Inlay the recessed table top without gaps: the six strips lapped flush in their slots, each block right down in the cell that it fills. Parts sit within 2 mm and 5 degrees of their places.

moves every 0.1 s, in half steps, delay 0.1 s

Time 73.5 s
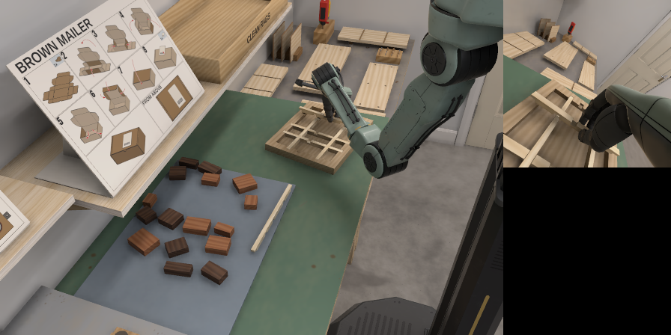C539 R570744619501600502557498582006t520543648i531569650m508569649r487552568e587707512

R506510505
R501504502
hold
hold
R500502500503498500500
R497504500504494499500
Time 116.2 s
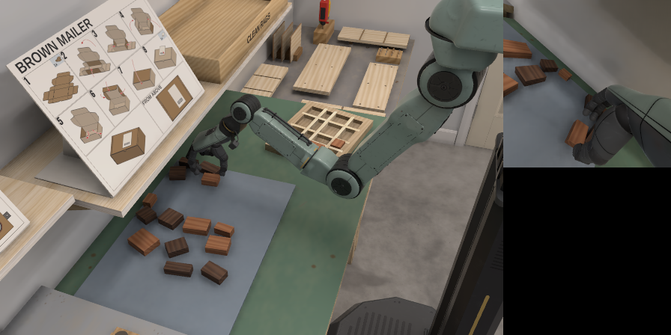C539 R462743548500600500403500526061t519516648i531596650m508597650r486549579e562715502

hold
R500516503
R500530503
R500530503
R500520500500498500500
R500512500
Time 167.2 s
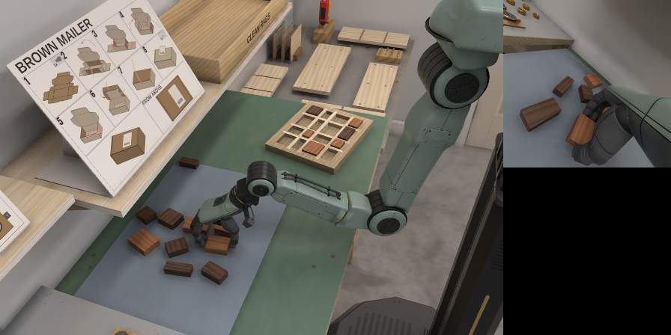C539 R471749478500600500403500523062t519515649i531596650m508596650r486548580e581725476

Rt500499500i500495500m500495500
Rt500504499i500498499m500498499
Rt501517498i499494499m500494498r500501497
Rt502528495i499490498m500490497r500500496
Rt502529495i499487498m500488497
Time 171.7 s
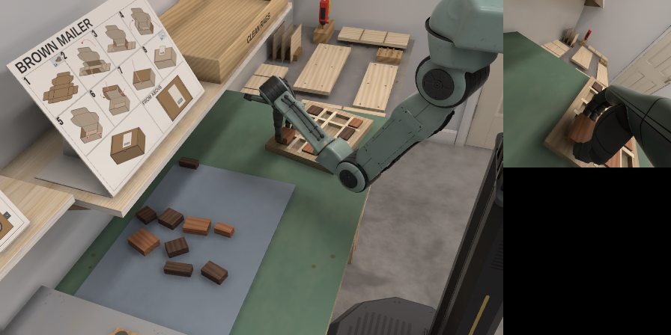C539 R526741595499600500553500585056t519518648i531593650m509593650r486552568e570716509

R504506509
hold
hold
hold
R500510500t503529494m499485496
R502518499
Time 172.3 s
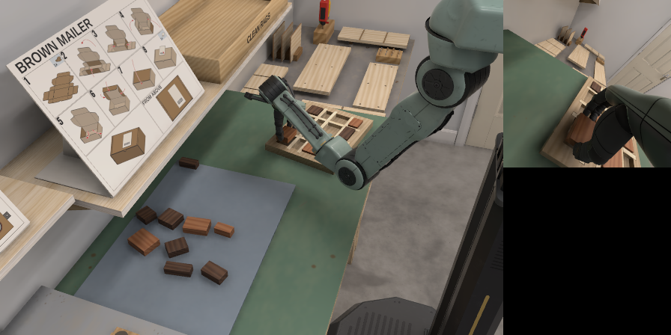C539 R526742597500600501556500583056t519518648i531593650m509593650r486552568e569715511

R502514496
R500506497
R497504500
hold
R500502503
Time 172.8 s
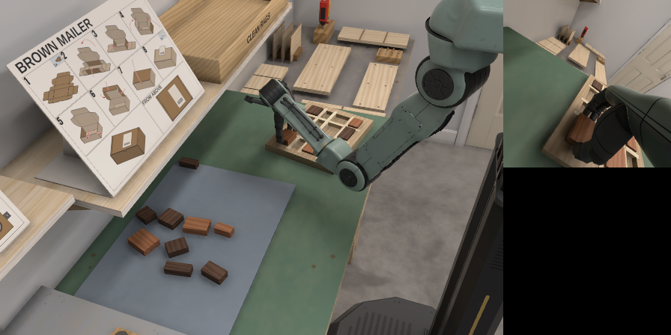C539 R527745596500600501556500583056t520518648i531593650m508593650r486552568e570716510

hold
R501502502
R503500500
R502500499500502500500
R500500497
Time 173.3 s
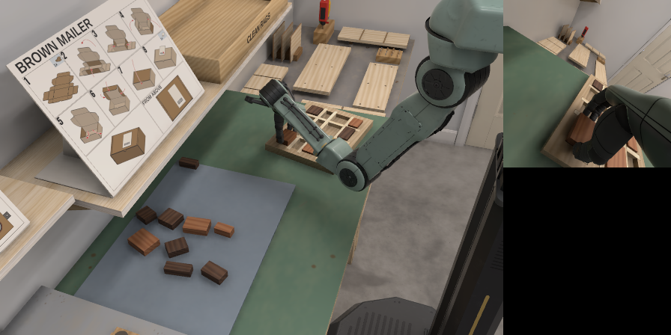C539 R527746597500600501556500583056t520518648i531593650m508593650r486552568e570716510

R499504498
R498506501
hold
hold
R500500500
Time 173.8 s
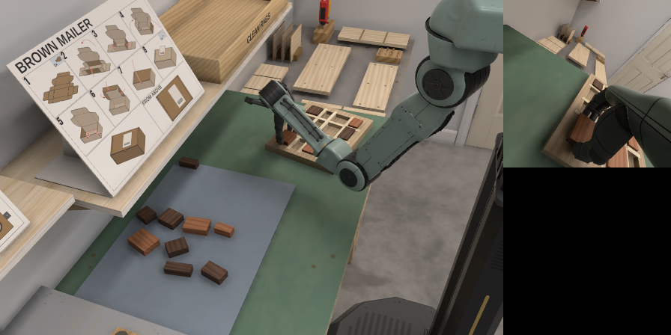C539 R527746597500600500556500583056t520518648i531593650m508593650r486552568e570716510

hold
Rt501522497i499489499m499489498
Rt500507499i500496499m500496499
Rt500499500i500501500m501500500
Rm500501500
Ri500501500
Rt501500500i500501500m500501500
Rt500498500i500503500m500503500
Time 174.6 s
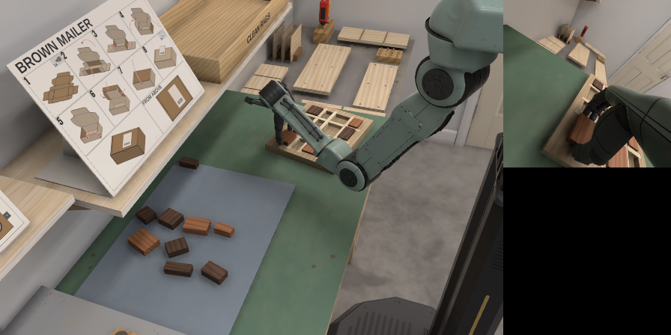C539 R527746597500600500556500583060t520515648i531595650m508595650r486552568e570716510

Rt500495500i500505500m500506500r500498503
Rt500496500i500504500m500504500r500497507
Rt500499500r500497508
R500498500t500504500i500498500m500498500r500498509
R499488498t500507500i500495500m500495500
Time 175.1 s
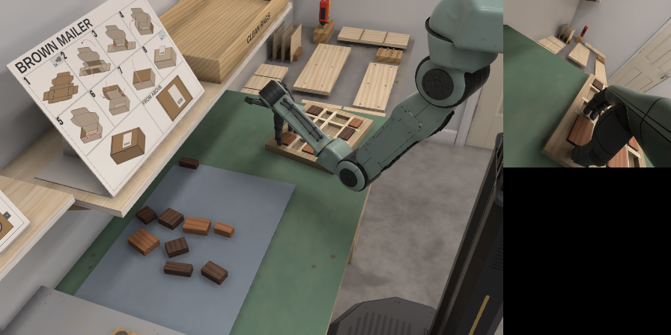C539 R527746597500600500556500583069t520511648i531600650m508600650r486549574e570716510

R495476494500498500500i500495500m500495500r500500503
R484476477500494500500t500504500i500495500m500494500
R472482458500490500500t499504500i500496500
R461490442500486500500t500505500m500497499r500500499
R452498431500484500500t500499500m500499500r500501500
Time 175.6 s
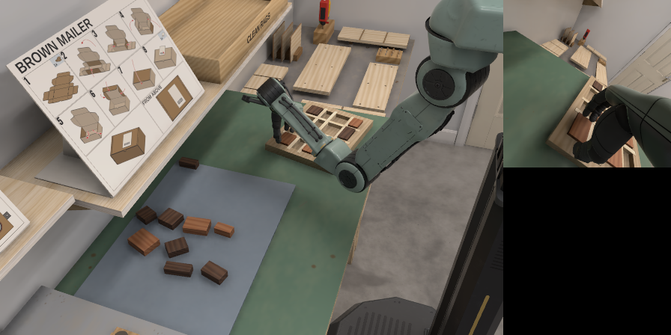C539 R523742592500600501553500585054t520519649i531593650m508592650r486548580e569716508

R445500421499482498500t500499500i500499500m500499500
R441500415497480500500t499500500
R438500411498480501500t500501500
R437500410498480501500r500499500
R437500410498478501500
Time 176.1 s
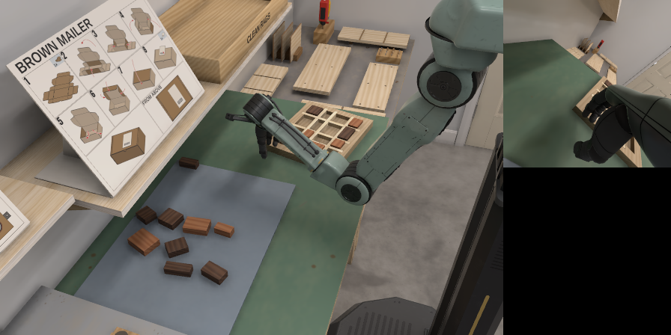C539 R508741570500600501537499593051t519520649i531591650m508591650r486549580e568718498

R436500411498478501500
R437500412497480500500
R438500411497480500500
R438500411498478501500
R437502410498478501500
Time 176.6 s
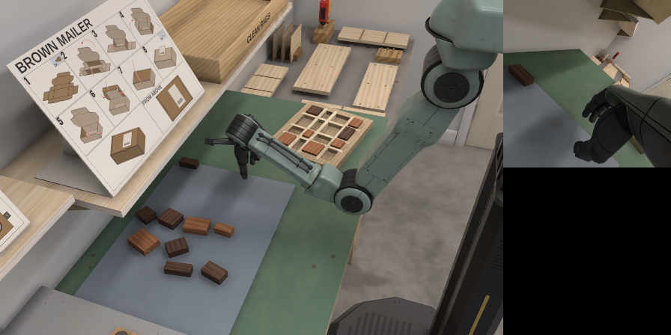C539 R490741545500600501518499598051t519521649i531591650m508591650r486548580e564718489

R437500410498480501500
R437500412498480501500
R437500412498478501500
R438500411498478501500
R437498410498478501500
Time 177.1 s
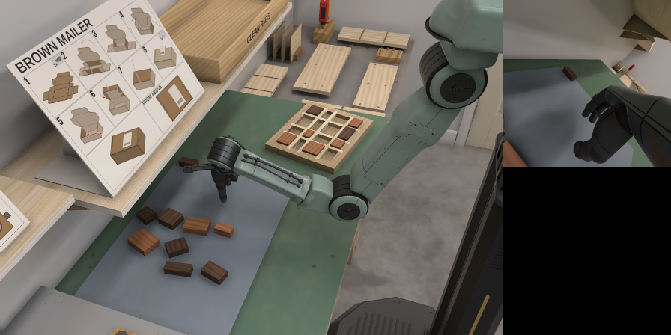C539 R473742520500600501498499600051t519521649i531591650m508591650r486548580e557716481

R438500411498480501500
R438500411498480501500
R438500411500478500500
R441498415500480500500
R443498421498482501500
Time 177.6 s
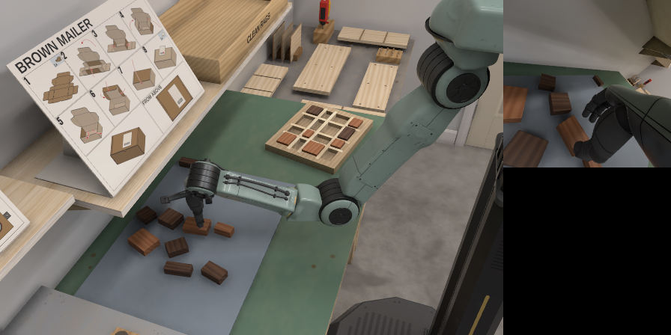C539 R456742496501600501478499597051t519521649i531591650m508591650r486548580e548711472

R452500434498484501500
R461504447498486501500
R476508463498490501500
R485508479498494501500
R493506490
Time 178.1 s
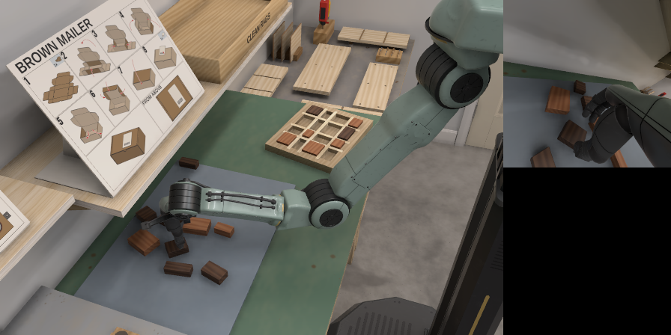C539 R443742479501600501464500593051t519521649i531591650m508591650r486548580e540705466

hold
hold
hold
R501516502
R500530503
R500530503498500501500
